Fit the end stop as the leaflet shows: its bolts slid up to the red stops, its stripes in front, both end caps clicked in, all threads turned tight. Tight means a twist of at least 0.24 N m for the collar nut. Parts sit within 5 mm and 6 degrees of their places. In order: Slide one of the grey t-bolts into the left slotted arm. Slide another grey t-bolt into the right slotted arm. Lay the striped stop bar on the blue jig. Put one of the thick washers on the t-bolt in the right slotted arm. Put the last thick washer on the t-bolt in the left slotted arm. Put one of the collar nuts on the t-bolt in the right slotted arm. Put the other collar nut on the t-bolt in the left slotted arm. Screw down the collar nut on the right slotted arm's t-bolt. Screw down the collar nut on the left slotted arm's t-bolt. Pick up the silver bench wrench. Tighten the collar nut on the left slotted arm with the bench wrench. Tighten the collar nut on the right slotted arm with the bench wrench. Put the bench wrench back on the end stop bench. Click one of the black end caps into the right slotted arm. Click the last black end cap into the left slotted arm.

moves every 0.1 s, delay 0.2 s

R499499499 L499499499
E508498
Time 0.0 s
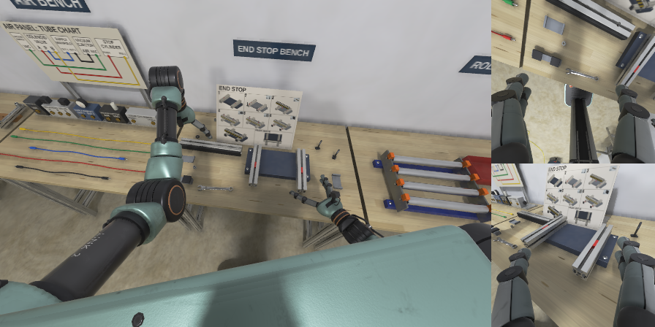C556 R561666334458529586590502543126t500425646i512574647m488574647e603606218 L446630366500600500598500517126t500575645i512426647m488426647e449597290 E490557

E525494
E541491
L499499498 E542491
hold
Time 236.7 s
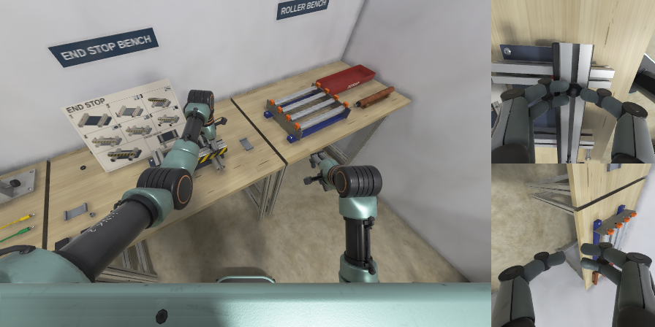C554 R560632340502577564469440574020t500481630i512518630m488518631e562629235 L462650381500600500550500413014t500518629i512486631m488488631e453594302 E500554

Lt500497499i500503498m500502498
Lt500499500i500501499m500501499
Lt500501500i500499500m500499500
L500498499t500502500i500498500m500498500
L500493499t500504500i500496500m500496500
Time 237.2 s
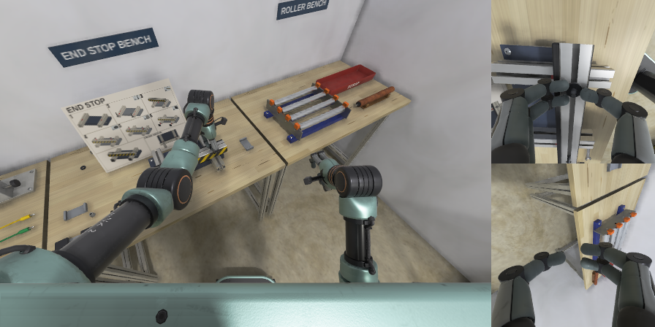C554 R560632340502577564469440574020t500481630i512518630m488518631e562629235 L462650381500600500550500413015t500518630i512486631m488488631e453594302 E500554

L499486498t500508500i500491500m500489500
L494478496501499500500i500490500m500489500
L486474493502497499500m500491500
L469479488505493499500
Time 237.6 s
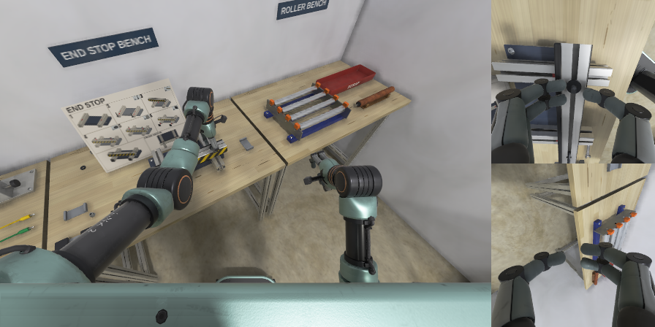C554 R560632340502577564469440574020t500481630i512518630m488518631e562629235 L461644380500600501551501414031t500526630i512478631m488478631e452595301 E500554

L455487483507490499500
L448493480508489500500
L447493480509489500500t500499500
L446494479508489500500
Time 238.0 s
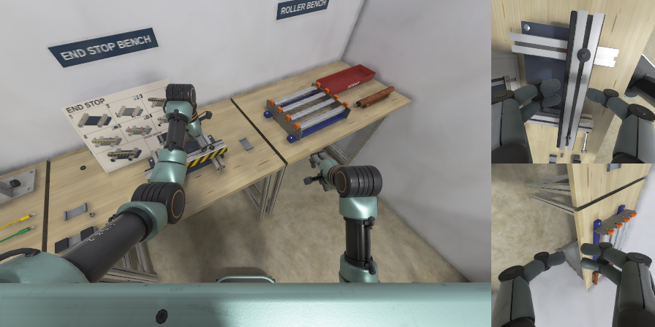C554 R560632340502577564469440574020t500481630i512518630m488518631e562629235 L446639375500600510560508421035t500527629i512475631m488475631e444605293 E500554

L447494478507489500500
L449495478506489501500
L450496478506489501500
L449498478506489502500
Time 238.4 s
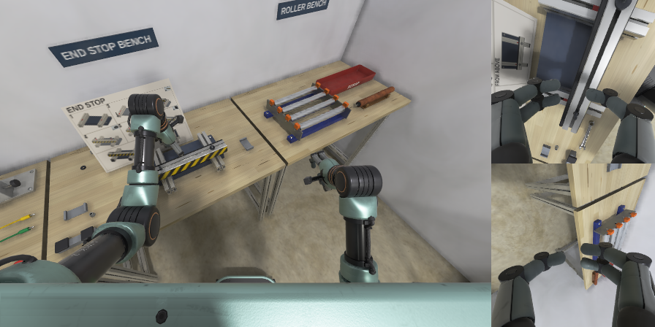C554 R560632340502577564469440574020t500481630i512518630m488518631e562629235 L422637366497598522573517434034t500526629i512475631m488475631e427613283 E500554

L448501478506489503500
L450505478506489504500
L450508478507489505500
L450512478508489506500
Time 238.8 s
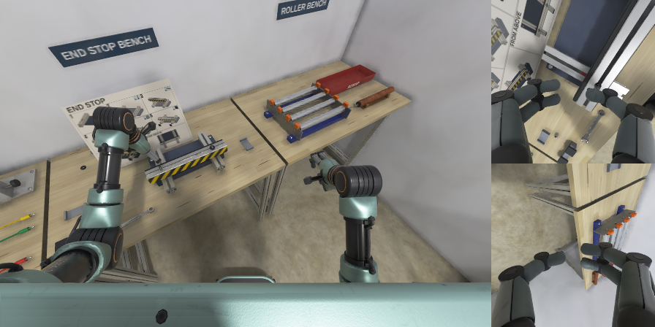C554 R560632340502577564469440574020t500481630i512518630m488518631e563629235 L400638358488595529582526449034t500526629i512475631m488475631e407614269 E500554

L452514479508489506500
L452516480509490506500
L452517480510490506500
L452518480510491506500
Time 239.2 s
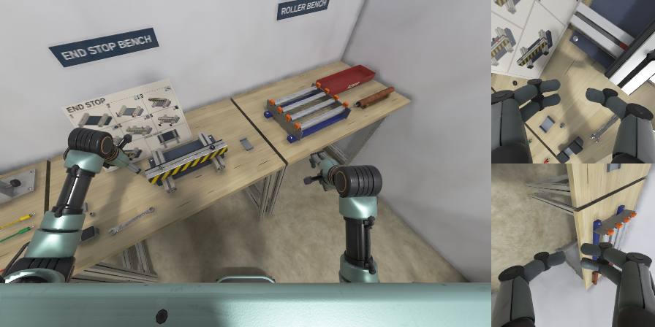C554 R561632340502577564469440574020t500481630i512518630m488518631e563629235 L380645350475589538586538465034t500526629i512475631m488475631e389609252 E500554

L453517480510491505500
L456516481509492504500
L462514483507493503500
L474509488505495502500
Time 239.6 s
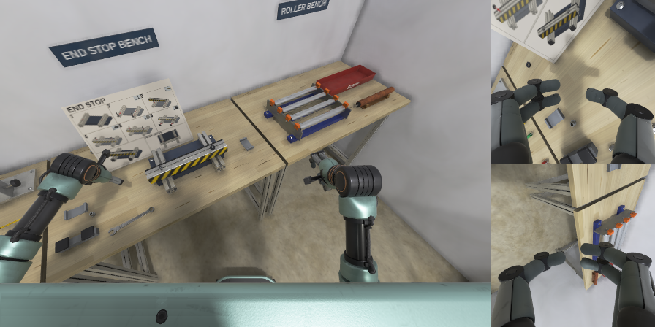C554 R561632340502577564469440574020t500481630i512518630m488518631e563629235 L362651343465583545586547480034t500526629i512475631m488475631e376597238 E500554

L484505492503497501500
hold
L499499498
L501498499
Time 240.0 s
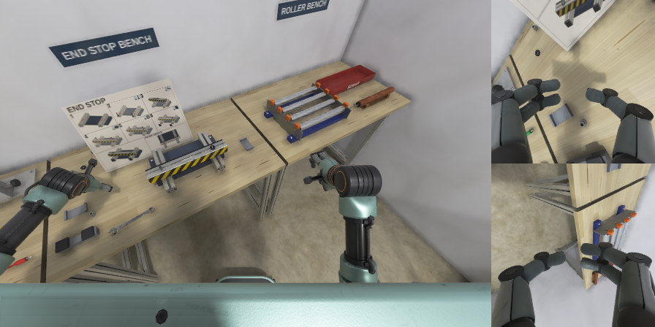C554 R561632340502577564469440574020t500481630i512518630m488518631e563629236 L354654340462580547586549487034t500526629i512475631m488475631e372592235 E500554

hold
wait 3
L502498499500499500500
hold
hold
